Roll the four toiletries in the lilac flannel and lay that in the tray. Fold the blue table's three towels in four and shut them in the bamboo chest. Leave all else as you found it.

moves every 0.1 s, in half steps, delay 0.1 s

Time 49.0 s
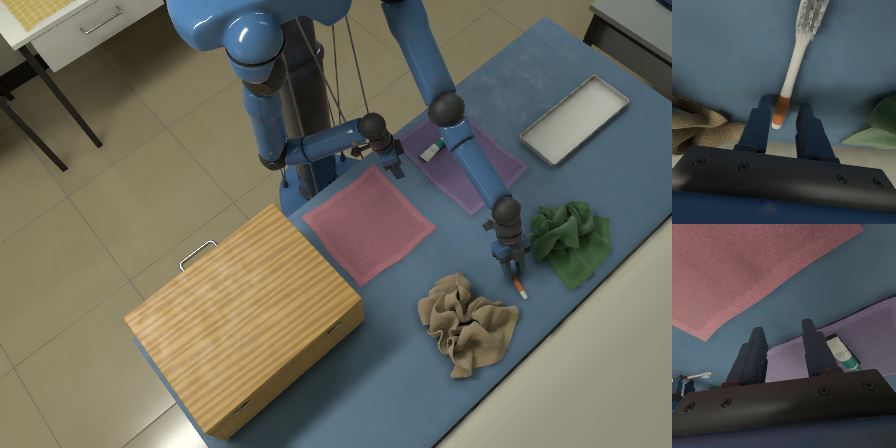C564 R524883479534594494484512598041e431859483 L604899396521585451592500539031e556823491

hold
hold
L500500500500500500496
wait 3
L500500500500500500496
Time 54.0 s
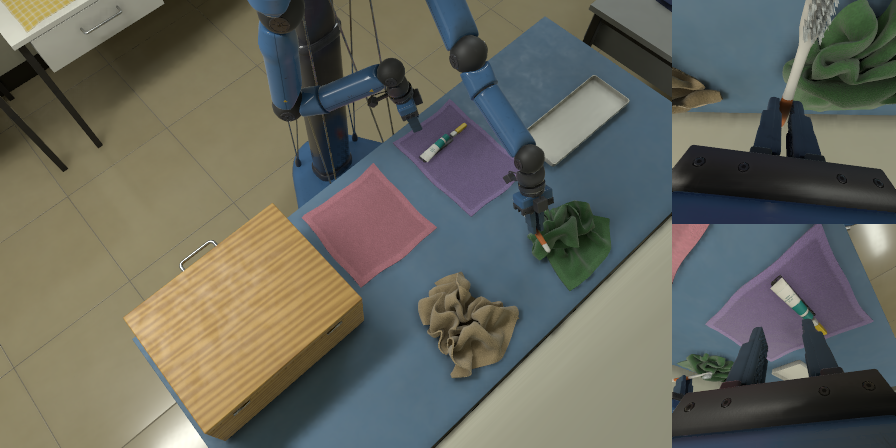C564 R539858507534594494484512598041e445834512 L619874424521585451592500539013e570798518

B482544499
B484541499
B486537499
B488531500
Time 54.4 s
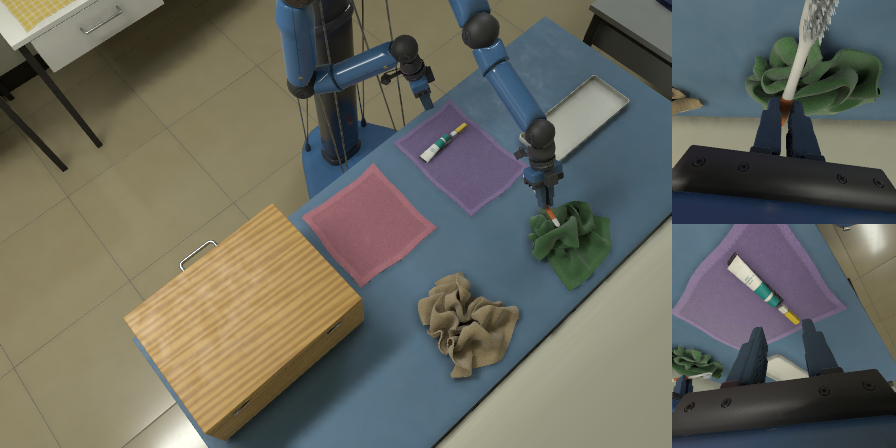C564 R549858526533594494484512598041e455834531 L628874442520585451592500539013e580798537

B490524500
B493517500
B496510499
hold
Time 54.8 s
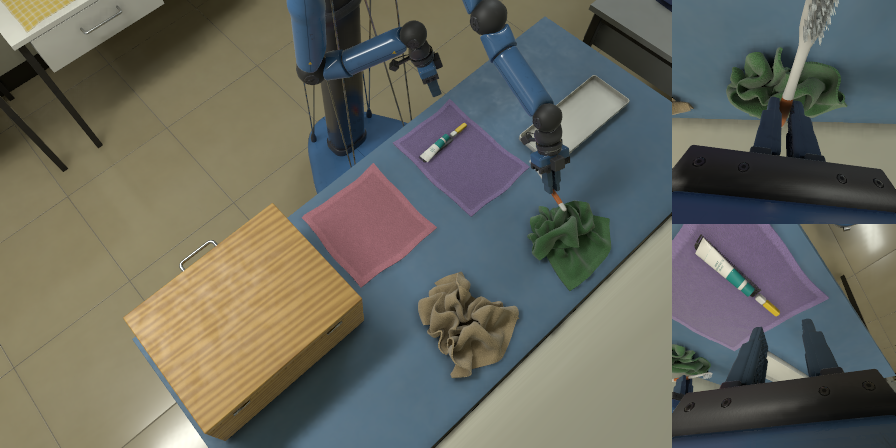C564 R554858537533594494485512598041e461834541 L634874453520585451592500539013e586798548

hold
hold
L499500498500500500497
L499498502500500500497
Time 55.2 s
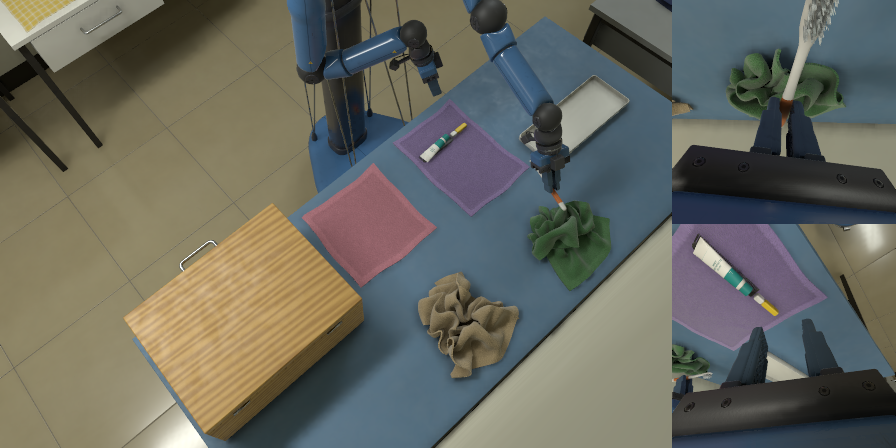C564 R554858537534594494485512598041e461834542 L634874453520585451592500538013e586798548

L501498504500500500497
hold
hold
hold
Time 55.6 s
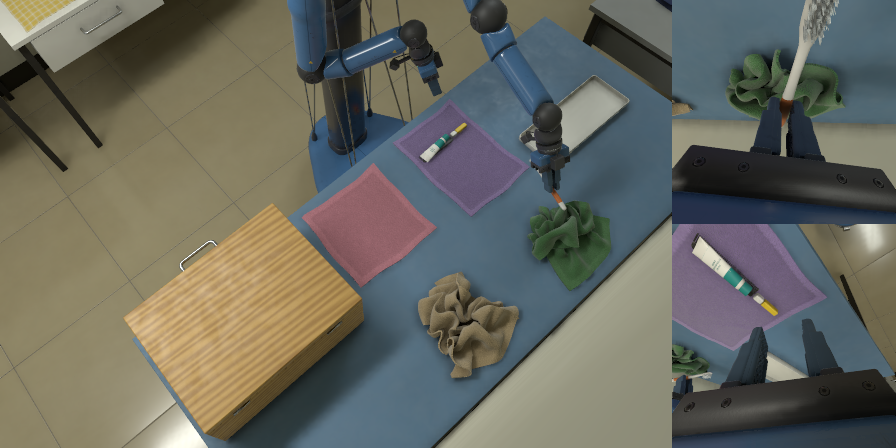C564 R554858538533594494485512598041e461834542 L634874454520585451592500538013e586798548

hold
hold
hold
hold
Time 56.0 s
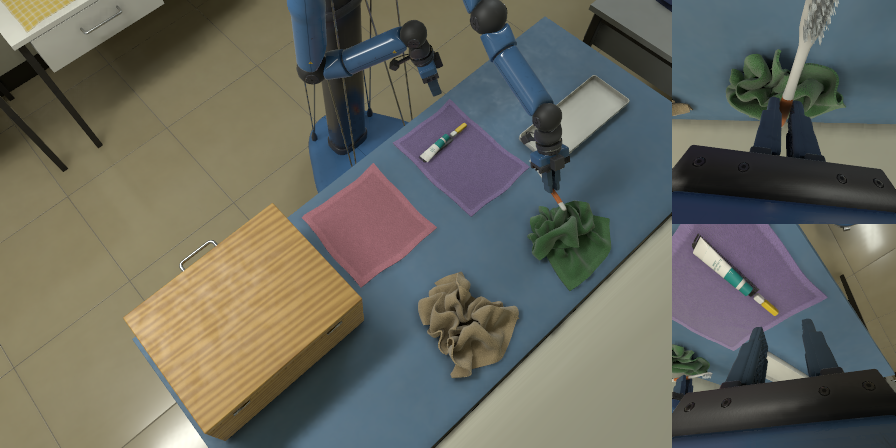C564 R554858537534594494485512598041e461834542 L634874453520585451592500538013e586798548

L481502516500506500497
L460506531500514500497
L449508542500518500500
L442504546500520500500
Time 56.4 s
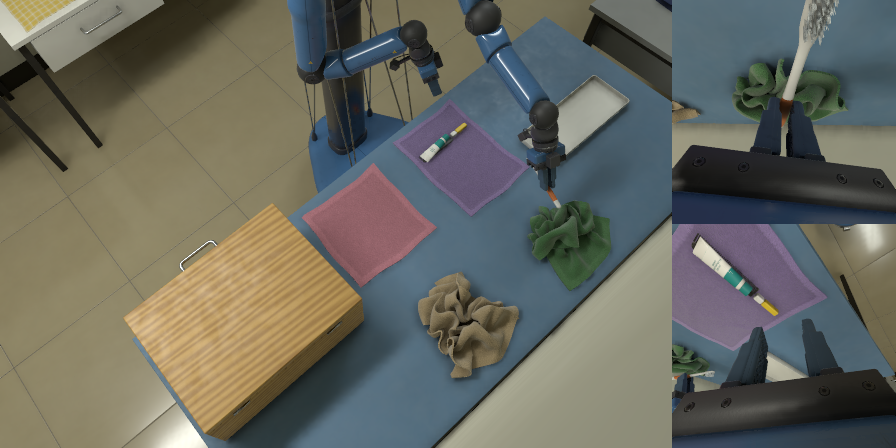C564 R554858537533594494485512598041e461834542 L630875457518585451594500534013e582806554

L431508554500522500500
L426510558500524500500
L428512559500526500500
L428512557499526502500
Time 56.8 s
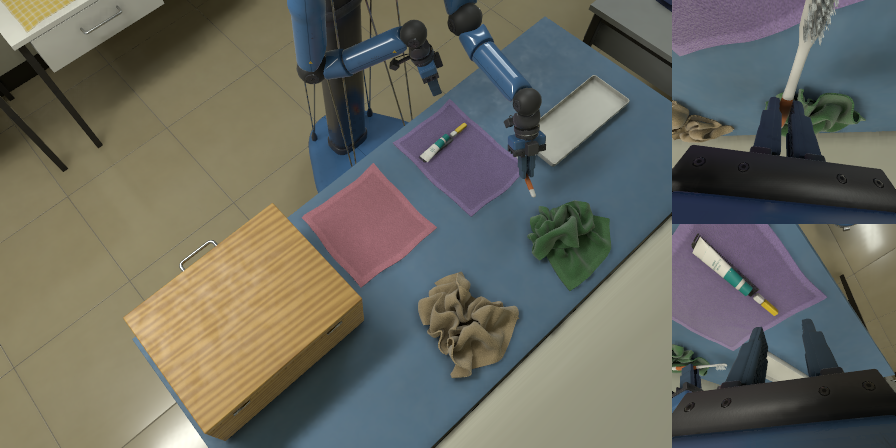C564 R554858537533594494485512598041e461834542 L616876468510585448598499518013e573820569

L428510557499524502500
L429510555500524500500
L432510552500526500500
L435512548499528502500
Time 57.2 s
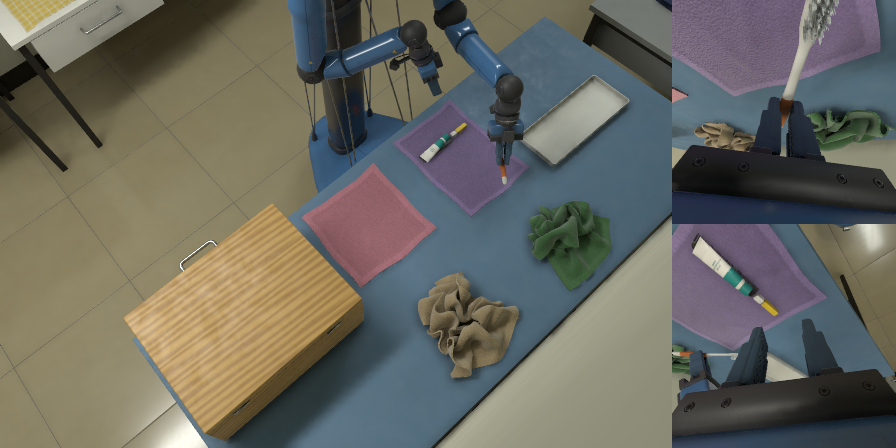C564 R554858537533594494485512598041e461834542 L600879481500585447600500499013e565829584

L439512547499530502497
L440512546500532500497
L441512542500534500497
L443512540500534500497
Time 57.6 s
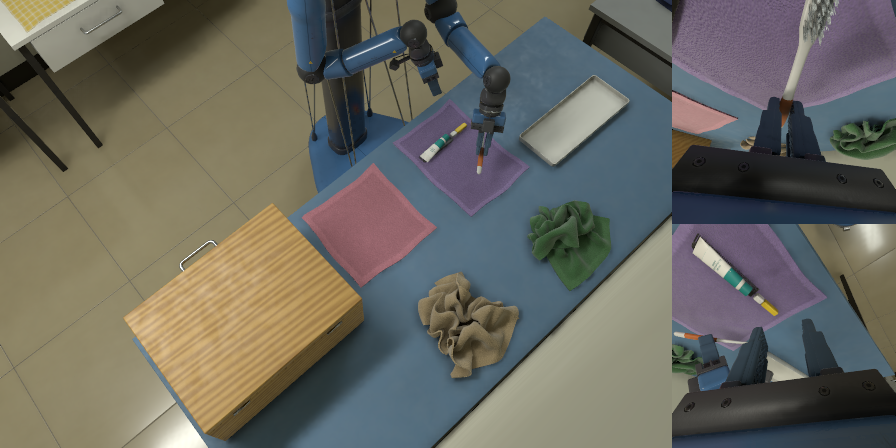C564 R554858537534594494485512598041e461834542 L586881492488585448597500477013e560832594

L443510540500532500497
L443510540500532500497
L445512541502534501497
L447512541502532501497
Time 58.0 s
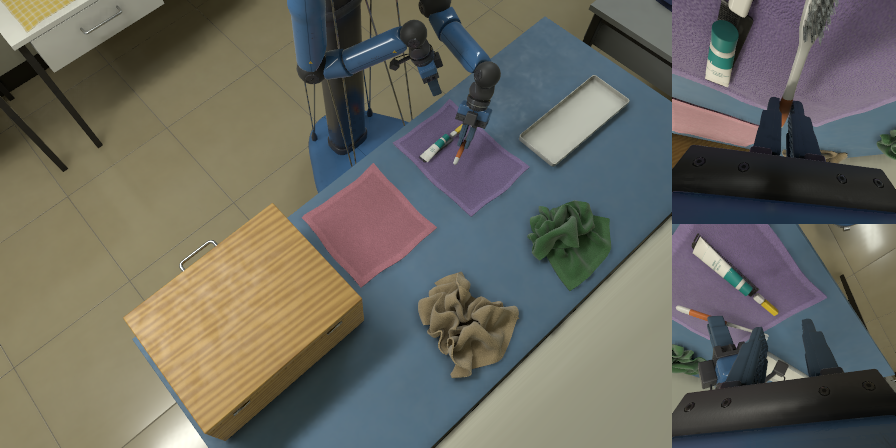C564 R554858537533594494485512598041e461834542 L574884501476585453588499453013e556834602

L448512539499532502497
L450514538499532502500
L455514535500532500497
L462518531500522500497
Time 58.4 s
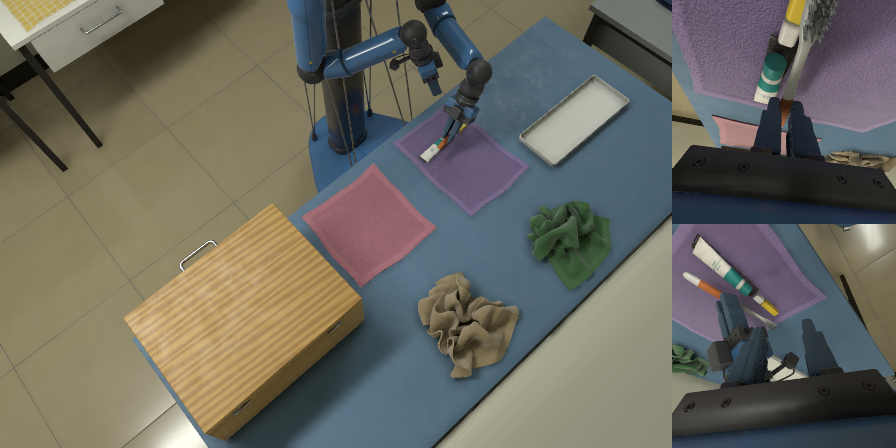C564 R554858537533594494485512598041e461834542 L564886509466585459576500435013e553834607

L469522523500510500497
L476526518502506501500
L481524516500504500497
L489514509500502500497
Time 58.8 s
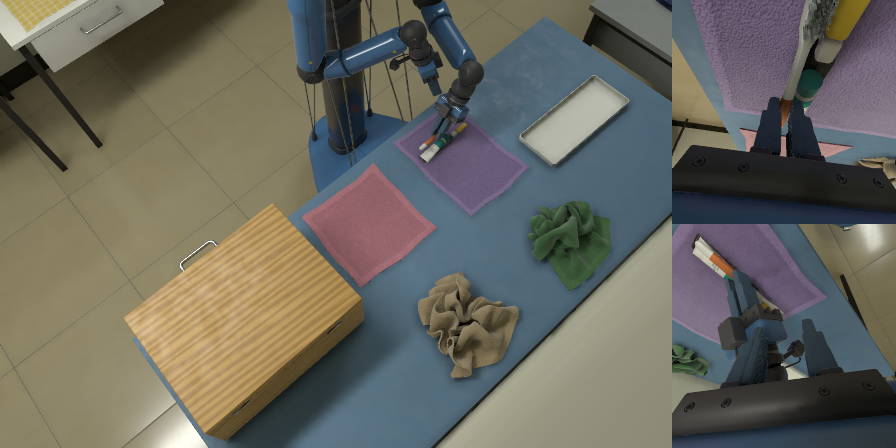C564 R554858537534594494485512598041e461834542 L555891515460585465566500425013e552834610

L497506503500500500497
L500500500
hold
hold
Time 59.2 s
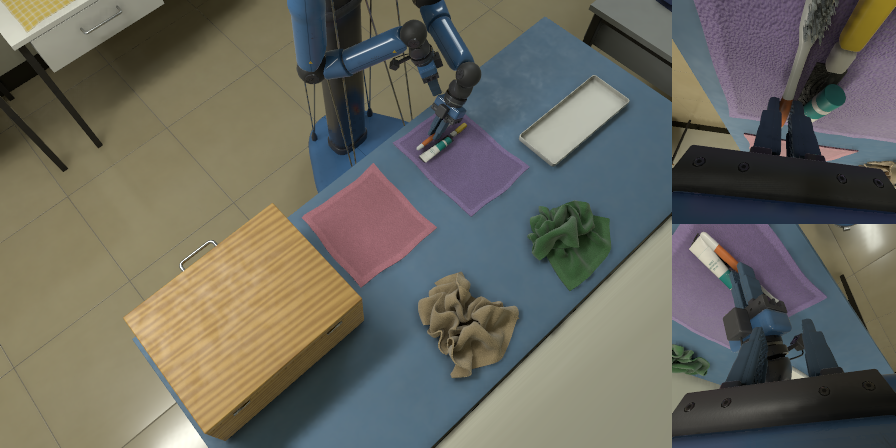C564 R554858537534594494485512598041e461834542 L554893516460585465565500424013e551834612

hold
hold
hold
hold
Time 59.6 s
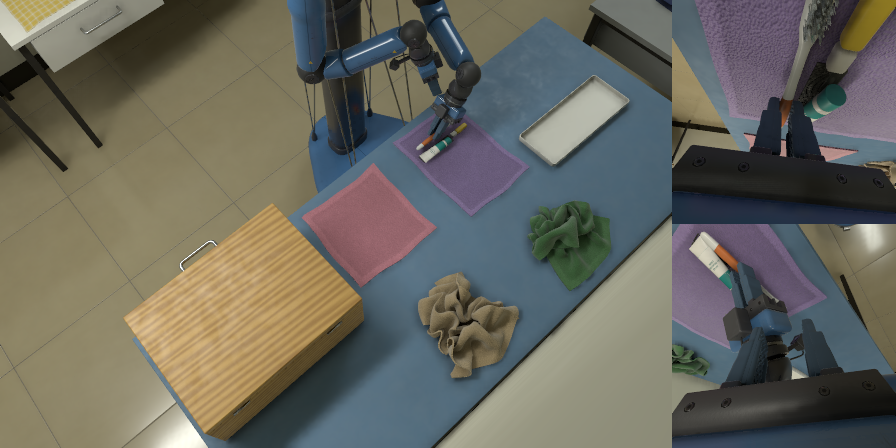C564 R554858537534594494485512598041e461834542 L554893516460585465565500424013e551834612

hold
hold
hold
hold
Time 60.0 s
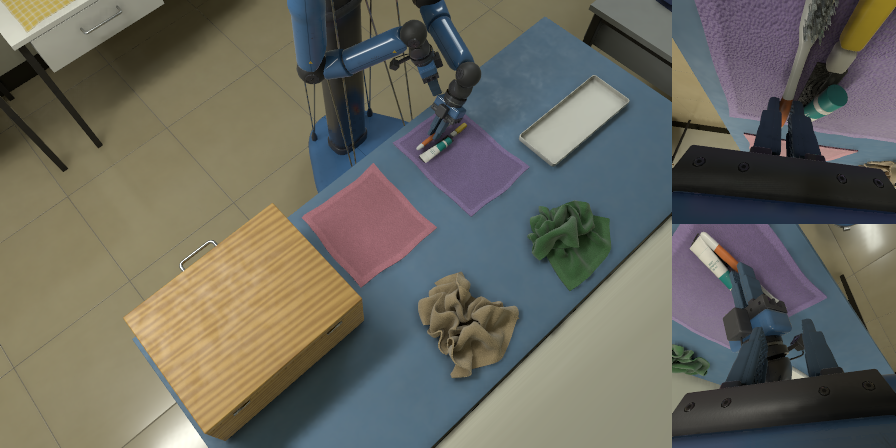C564 R554858537534594494485512598041e461834542 L554893516460585465565500424013e551834612

hold
hold
R486510490501512498497 L499508502
R471518477501524496500 L499514502
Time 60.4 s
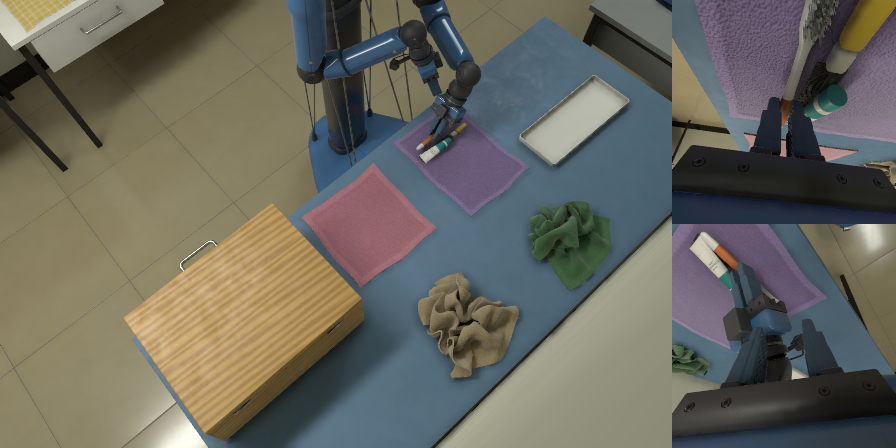C564 R554858537534594494485512598041e461834542 L554893516460585465565500424013e551834612

R466522472502530494500 L499516504
R466522472502530494500 L499514504500500500510
R466522474499530496500 L499510502500500500508
R468522474499530496497
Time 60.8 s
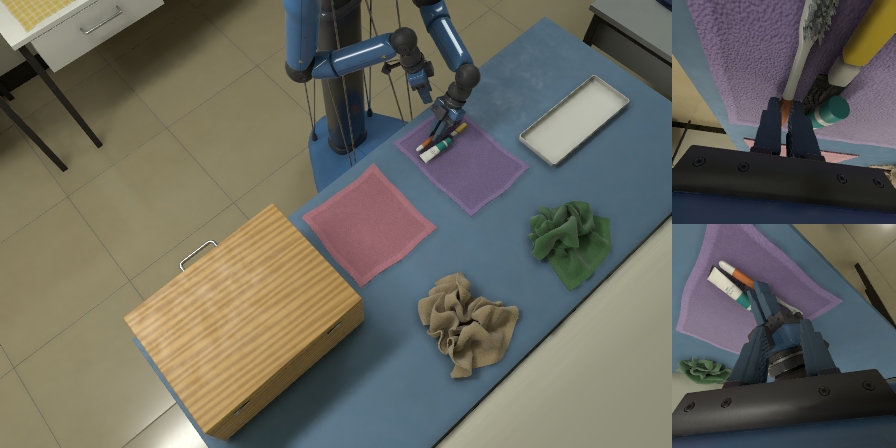C564 R548863532535593488505511599038e451832543 L554897517460585465565500424013e551834612

R468522473502530494500
R468522473502530494500
R466522474501528496500
R466522474501528496500
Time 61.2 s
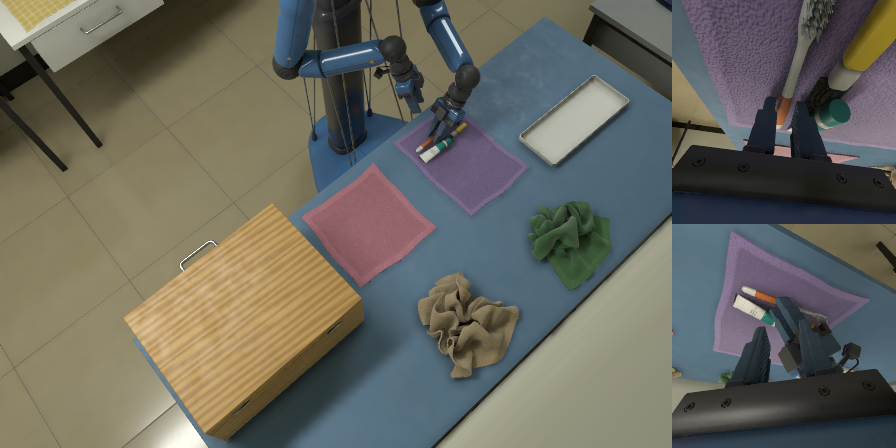C564 R540868526535592481528509595035e442830545 L554897517460585465565500424021e551834612

R466522474499530496500
R469520477499528496497
R481512484501516498500
R493504494
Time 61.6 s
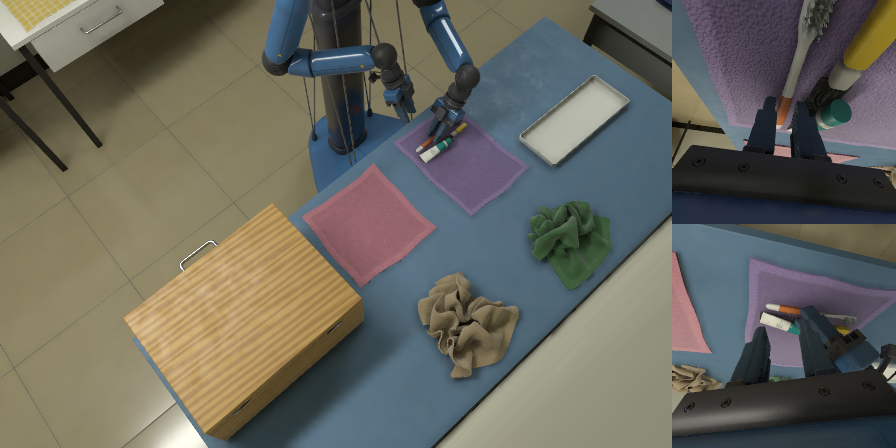C564 R533873521533591473549508587035e435827547 L554897517460585465565500424021e551834612

R498500499500500500500
hold
hold
hold
R500506500501504498500 L506474510
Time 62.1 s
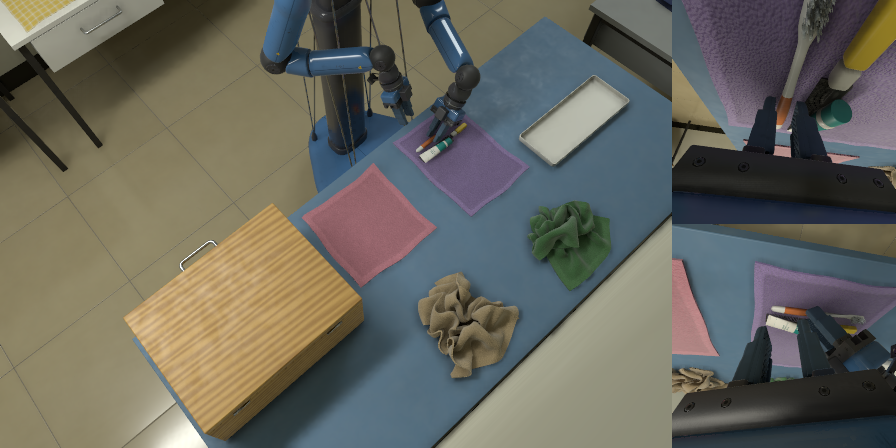C564 R532873520533591473550507586032e434827547 L554897517460585465565500424021e551834612

R501512498499510496500 L512452518500498500503
R501514498499512496500 L513456520501488498500
R500514500499510496500 L513470520501476496504
R500514500501510496500 L513482520502470494500
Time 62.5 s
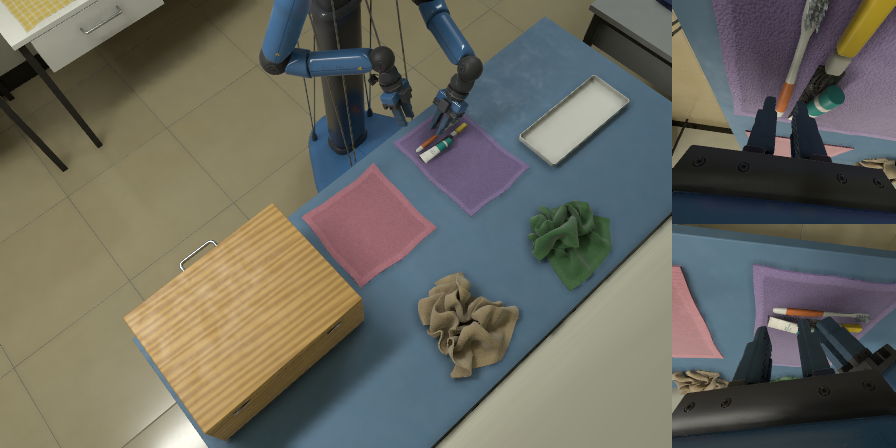C564 R532875519533590471556506583032e434827547 L556890520462585464568500427021e550834616

R501512498501510496500 L511490520502470494500
R501512498499510496500 L511494520500470494500
R501514498499510496500 L511494520500470494503
R501514498499512496500 L511492522502470494500
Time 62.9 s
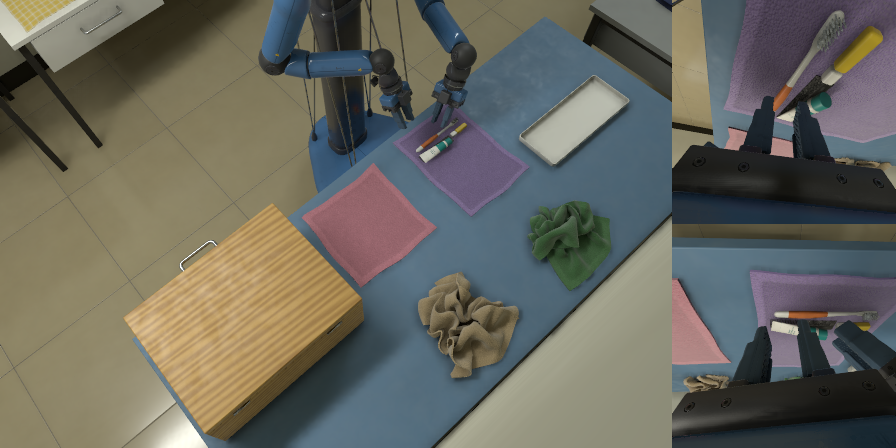C564 R532878519533589468562505578032e433827546 L559887525475587457583497444025e547833625

R501514498501512498500 L511492522501470496500
R501514498501510496500 L511494522499468496500
R501512498499510496500 L511494522500468494503
R498514499499510496500 L511492522502470494500
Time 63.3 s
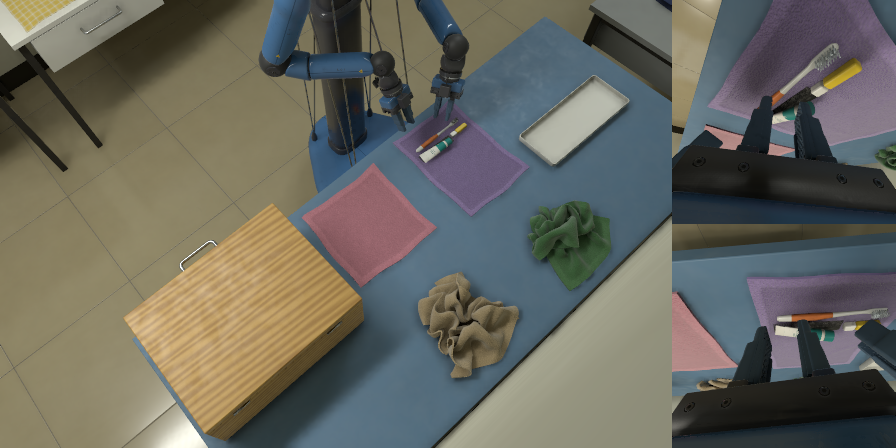C564 R532882519533588466568502573032e433827545 L561885529489588453593494465028e545832633

R501514498501510496500 L511492522502470494500
R499514498501510496500 L511494522502470494500
R501512498499510498500 L511496522502470494500
R500506500499506498500 L507498521499468498500
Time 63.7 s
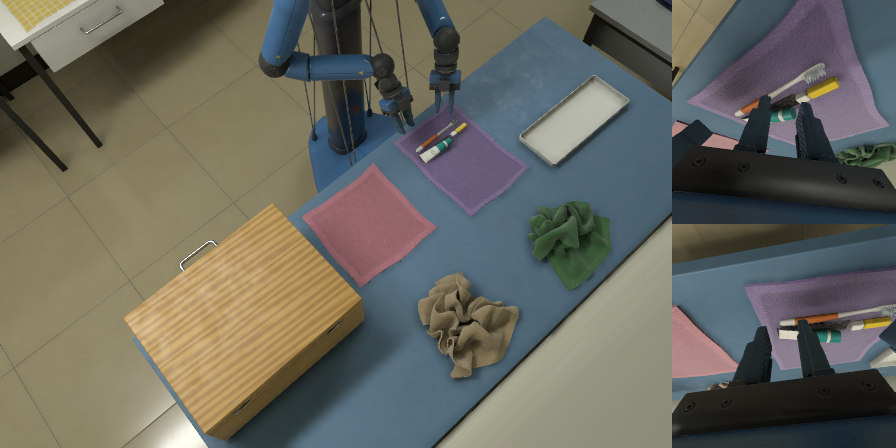C564 R532885518533587463574500567032e433827544 L564884534504588453599489488031e545830640

R500502500 L503500518497468503500
L503502518496468505500
L502502515496468505500
L502504517496468505500
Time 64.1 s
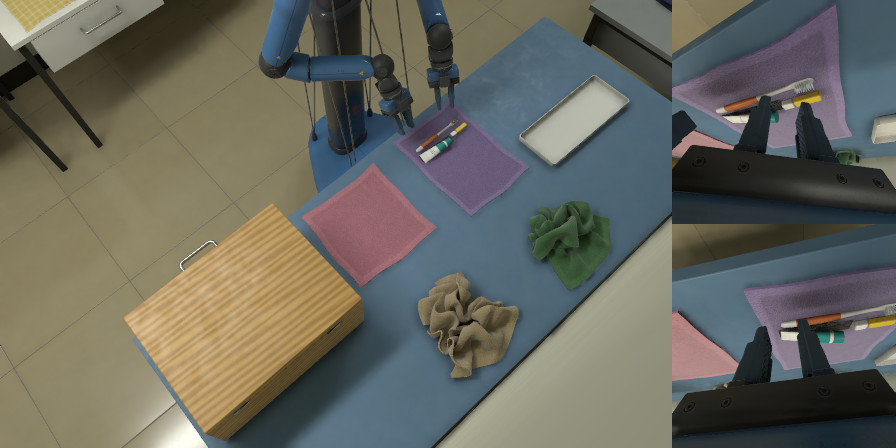C564 R532886518533586462576500565032e433827543 L565884538514588454599490512031e547828645

L502504517497468503500
L502504517495468503500
L502504517495466505500
L502504517496466505500
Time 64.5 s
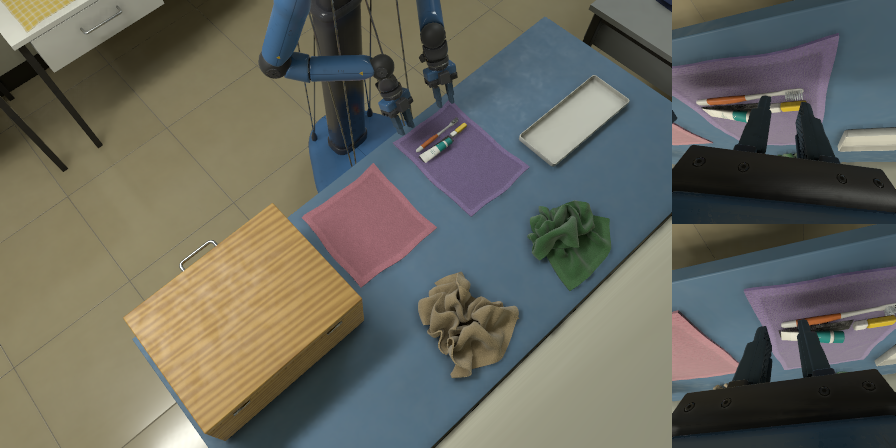C564 R532886518533586462576500565032e433827543 L565885542523587456593494536031e550827647

L502504517496468505500
L502504517497468503500
L502504515497470503500
L500500508497482503500
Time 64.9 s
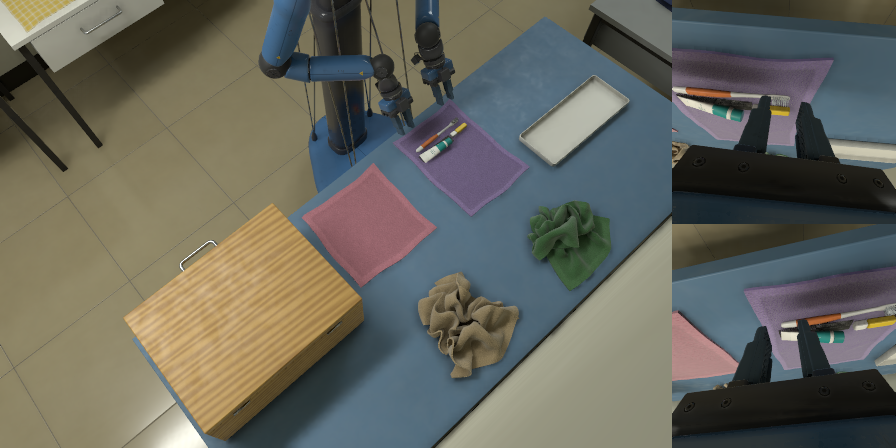C564 R532886518533586462576500565032e433827543 L566886546530587460581498558031e554827648

hold
L500500500500498500500
hold
hold
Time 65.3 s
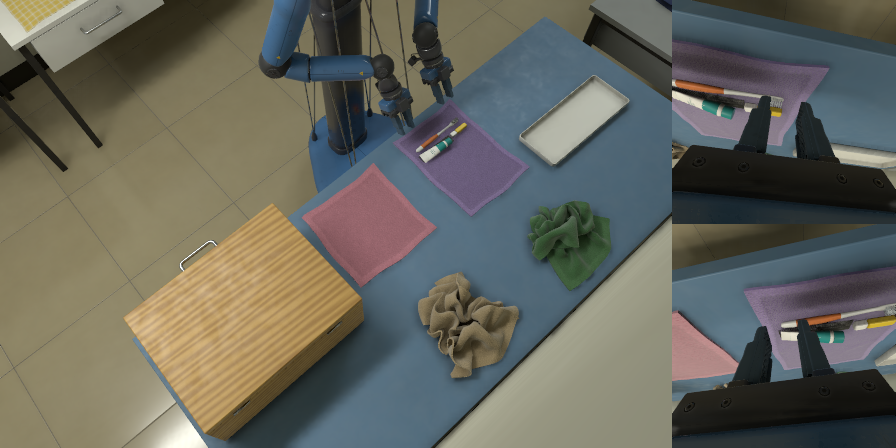C564 R532886518533586462576500565032e433827543 L566886547533586462576500565031e555827648

R499520498500502500503 L506520500500500500504
R498542493500502500505 L512542501500500500505
R498548491 L514550502
R498544493 L514546502
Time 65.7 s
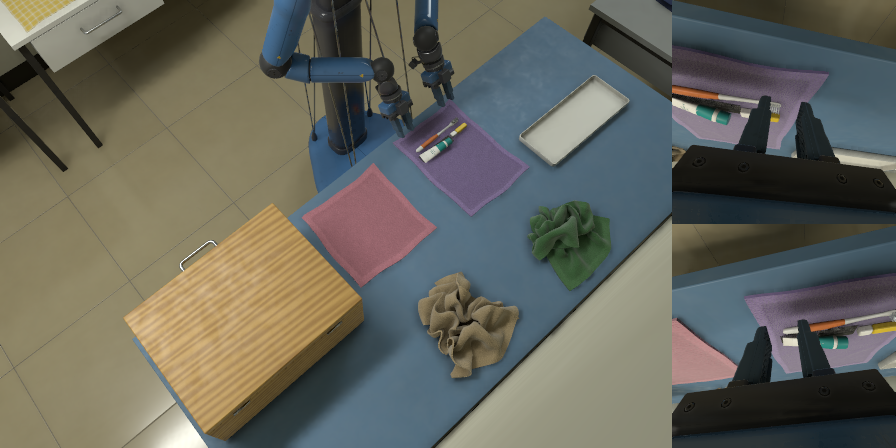C564 R532890517533586461576500565034e434827544 L567890547533586462576500565031e554827648

R499530496 L508530500
R501514498 L502514501
R500506500 L500506500
R499506502 L500504500
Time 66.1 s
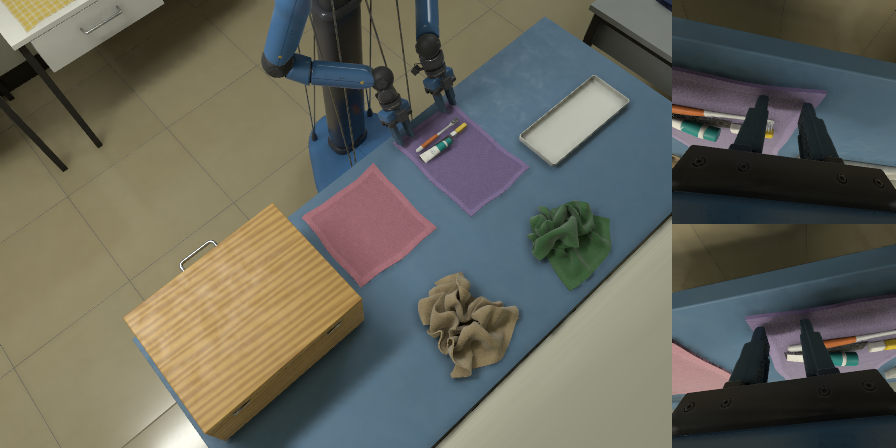C564 R532897516533586461576500565037e435828544 L569897547533586462576500565036e552827647

R500506500 L500506500
R500506500 L500506500
hold
L500504500
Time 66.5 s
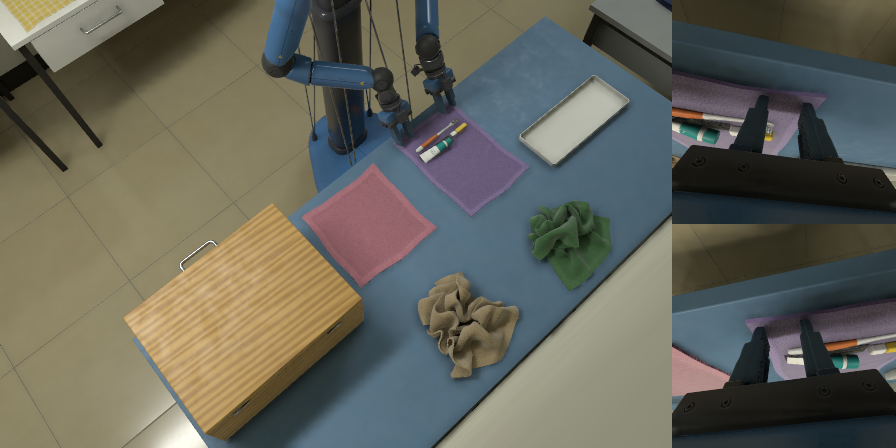C564 R532898517533586461576500565037e435828544 L569898547533586462576500565036e552827647

hold
hold
R500504500502500501490 L500504500502500501492
R500504500502500501490
R500504500501500502490
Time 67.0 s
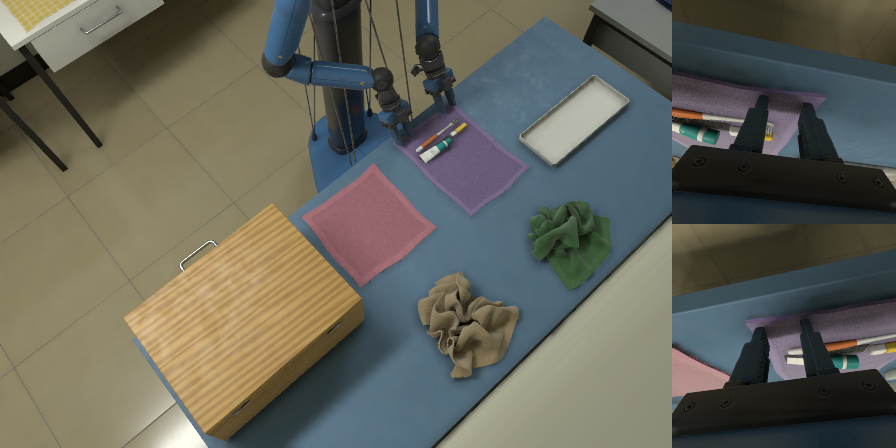C564 R532898517533586462576500565037e435828544 L569898547533586462576500565036e552828647

hold
R498504499500500500503
L500504500
R500504500500500500491 L498504499500500500494
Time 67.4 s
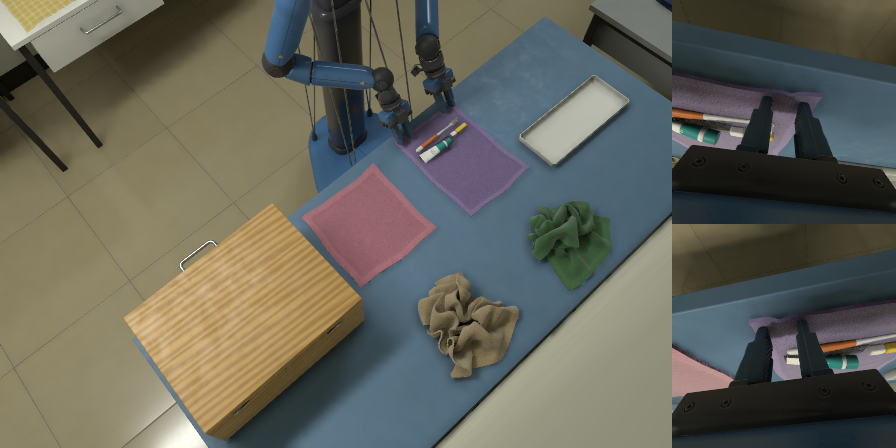C564 R532898517533586462576500565030e436828544 L569898547533587462576500565028e552828646

R501504502499500502490 L499504498
R503504503499500502490 L497504497500500500494
R503504503 L495504496
R503504503 L497504497502500501494
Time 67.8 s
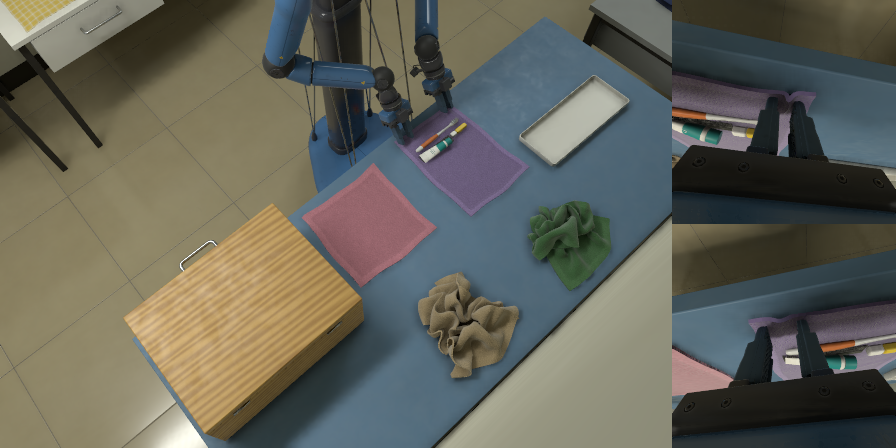C564 R533898517533586461576500565028e436828544 L568898546533586461576500565017e553828646

R503504503502500501490 L497504497
R503504503502500501490 L497504497502500501496
R505504504500500500490 L495504496
R505504505 L495504496
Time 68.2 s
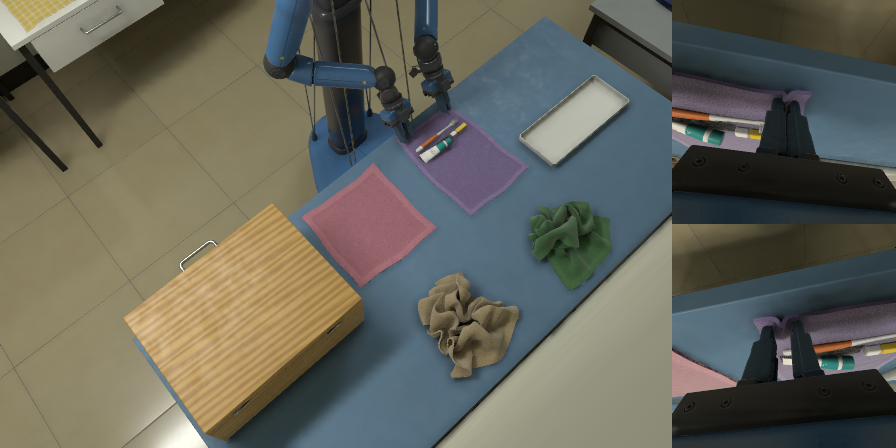C564 R533898518533586462576500565020e437828544 L567898545533586462576500565006e553828645

R505504505 L495504496
R503504503502500501495
R501504502502498501495 L499504498
hold
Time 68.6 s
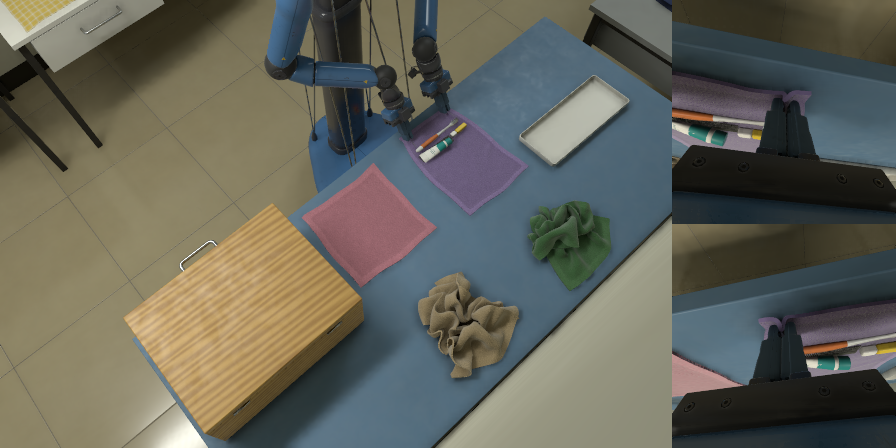C564 R534898519533586462576500565005e438829543 L566898545533587462576500565006e554828644

R500504500 L498504499
hold
R500504500499500502490
hold
hold
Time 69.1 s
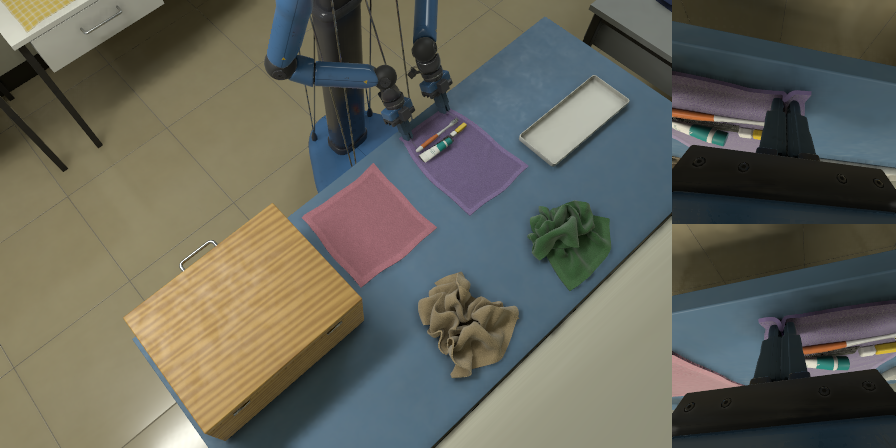C564 R534898519533586462576500565004e438829543 L566898545533587462576500565006e554829644

R503494497503502503500 L501494498503500503500
R505484495509502507500 L503484497507500506500
R508474494514500510500 L504474493513500512500
R507468491519500516500 L507468491518500517500
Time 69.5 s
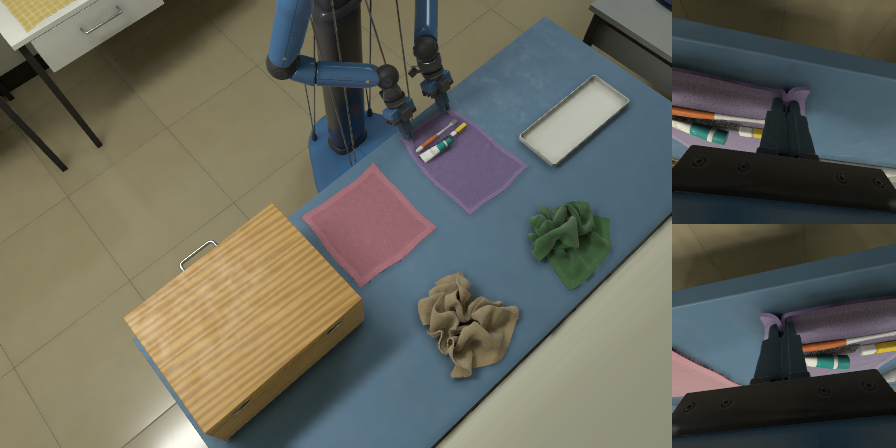C564 R535897518530588464576500565004e439829544 L567897544531588464576500565005e553829643

R510468488523500521500 L509468490523500521500
R514470485525500523500 L513470485525500521500
R514478485521500520500 L513478483522500518500
R514486485519500516500 L514486485519500516500
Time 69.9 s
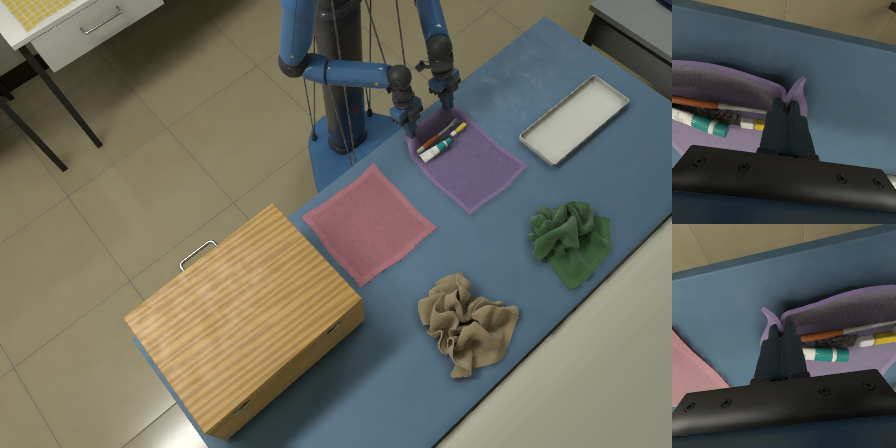C564 R537890516518596479576500565004e449832547 L568890542518596479576500565005e548832633

R513490485517500515500 L513490485517500515500
R513492485515500514500 L513490485515500514500
R513494485515500513500 L513494485515500513500
R514494485515500513500 L514496485517500513500
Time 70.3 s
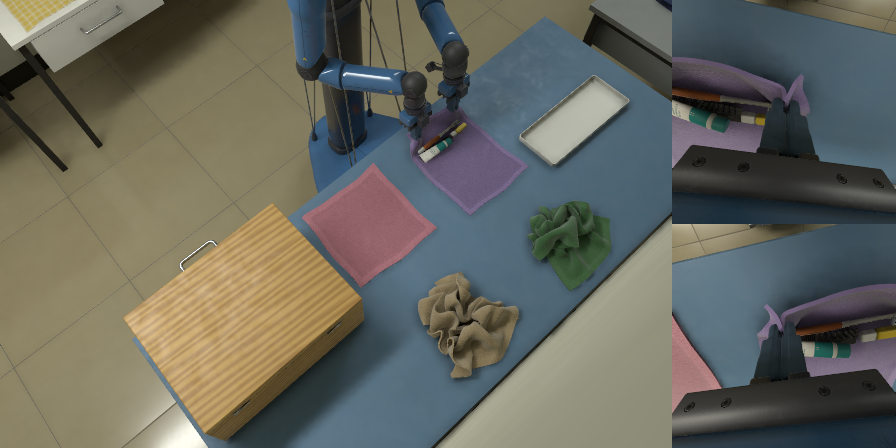C564 R540888512506600493576500565004e462834545 L571887538506599492576501565005e549834621

R515496483515500514500 L515496483517500513500
R516498481515500514500 L516498481517500513500
R521502475520500518500 L521502475520500518500
R527504468525500523500 L527504468525500521500
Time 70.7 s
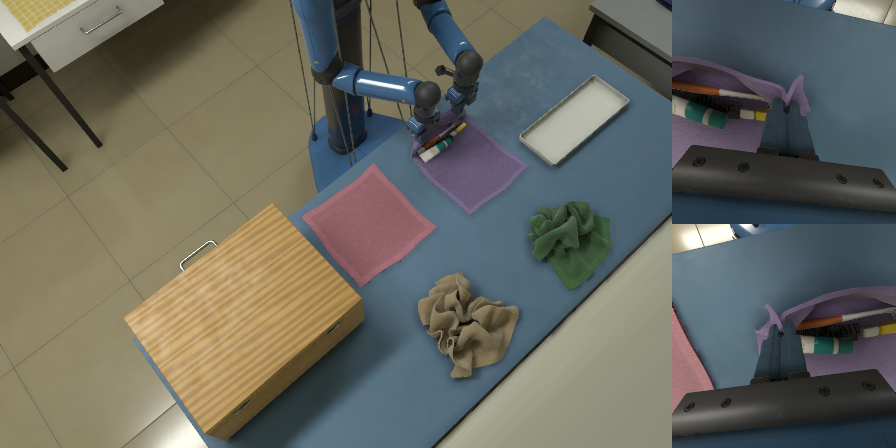C564 R543887509496600504576500565004e473834540 L574887535496600505576500565005e552834608

R530506467527500524500 L530506467527500522500
R529510469527500524500 L527510468527500524500
R524510471525500521500 L524510471525500523500
R521508475523500521500 L521508475523500521500
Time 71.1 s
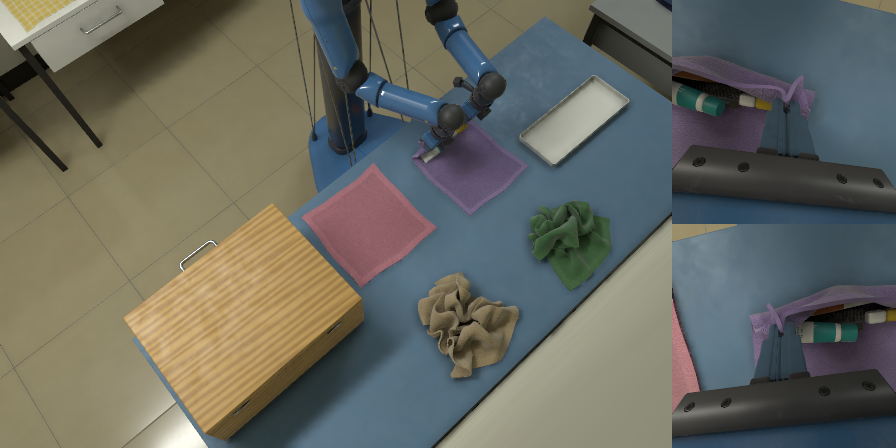C564 R549888502479595524576500565004e493830528 L580888528479595524576500565005e562830587

R518506480521502520500 L518506478524500519500
R516504481520500518500 L515504483520500516500
R510502488512500510500 L509502490512500510500
hold
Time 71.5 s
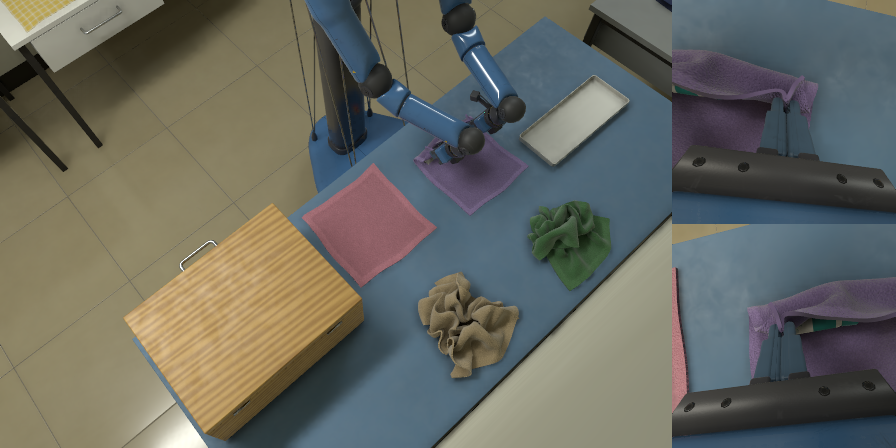C564 R554890497465585540576500565004e509821516 L585890523466585540576500565005e572821569

hold
hold
R497500503
hold
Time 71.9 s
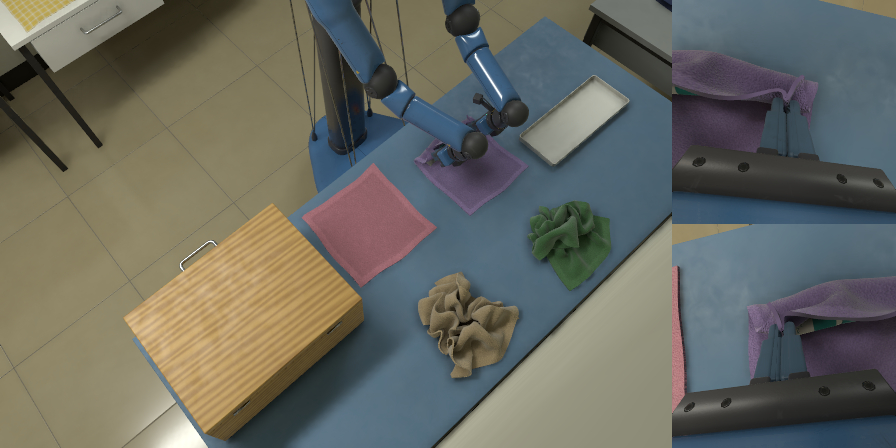C564 R554890496465584541576500565004e511820515 L585890522465584542576500565005e573819567

R500502500
R498502499
hold
L499500502
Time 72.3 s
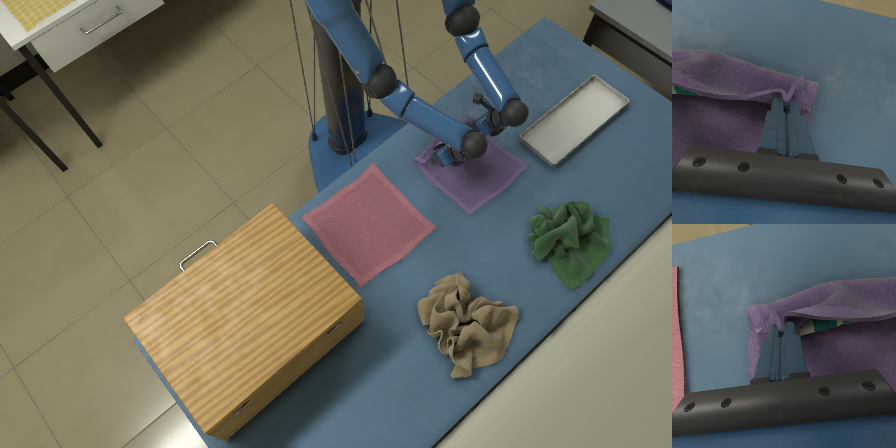C564 R554890496465584541576500565004e510820515 L585890522465584542576500565005e573819567

hold
R500500500
hold
R503502497 L503500497
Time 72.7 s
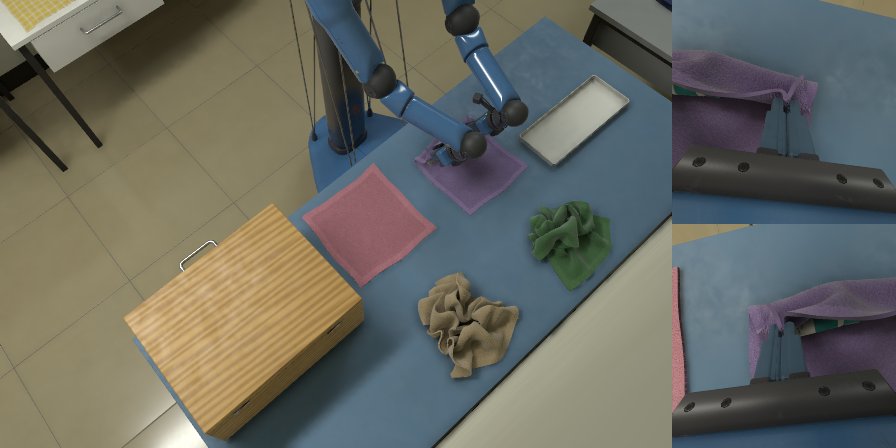C564 R554890496465584541576500565004e510820515 L585890522465584542576500565005e573819567

R506502493 L506502493
R509504490 L507504491
R509504490 L508504492
R509504490 L509504490
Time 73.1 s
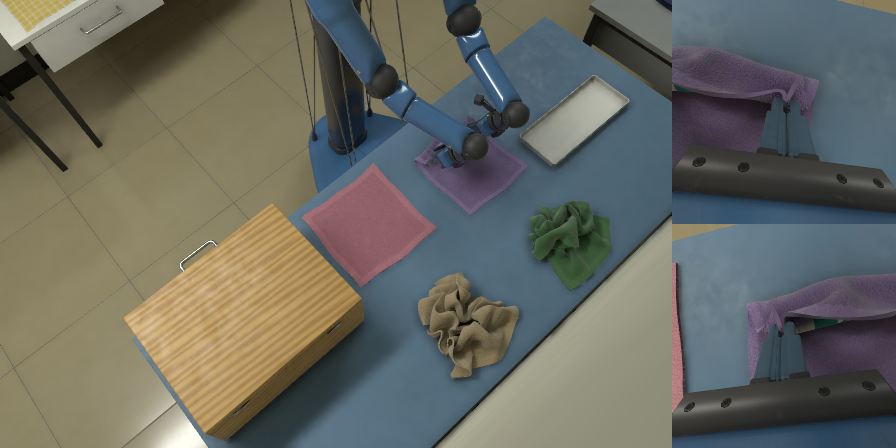C564 R555891495465584541576500565004e512818513 L586891521465584542576500565005e574818565

R510504488 L509504490
R505504489500500500526 L508504494500500500525
R498502491 L508502502
R493500494 L507500504
